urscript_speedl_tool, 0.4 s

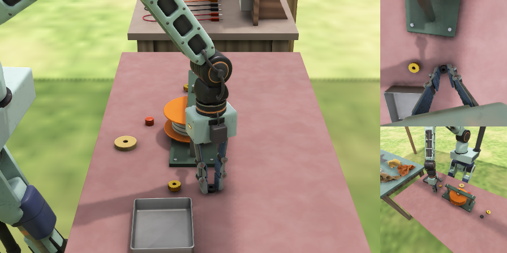R 41 780 1096, 1 100 0, 94 -1 35, 23. Base. Camera 805, 0 50 86, 100 1 0

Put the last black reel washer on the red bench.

speedl(in_tool([0.000, 0.001, 0.004, 0.00, 0.00, 0.00]), a=5)
rq_move(255)
set_base([0.000, 0.000, 0.000])
